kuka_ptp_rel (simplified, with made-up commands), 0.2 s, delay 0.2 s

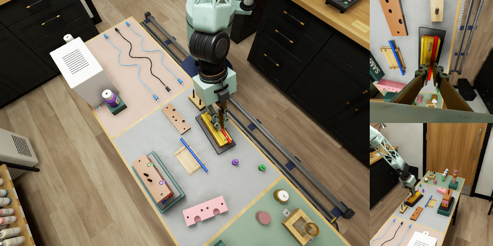R joints -6 28 120 41 18 -71, 753 141 89, 29 23 -93, -63 78 0, 10. Torso joints 46. Base. Camera 1054 95 815, -36 -12 -93, -19 98 -6

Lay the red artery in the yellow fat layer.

GRIP(25.5)
